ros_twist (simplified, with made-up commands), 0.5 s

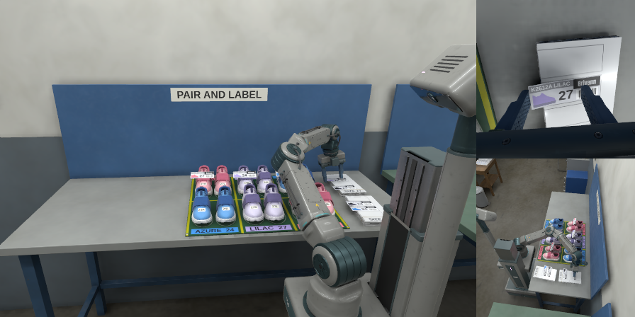R -163 -583 34, -21 -2 -98, -98 -4 21, 66. Base. Camera 403 646 585, -9 -94 -34, -100 10 1

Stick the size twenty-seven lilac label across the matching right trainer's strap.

twist: {linear: {x: -0.031, y: -0.001, z: 0.041}, angular: {x: 0.00, y: 0.00, z: 0.00}}
gripper: {position: 0.034}
cmd_vel: {linear: {x: 0.000, y: 0.000}, angular: {z: 0.000}}
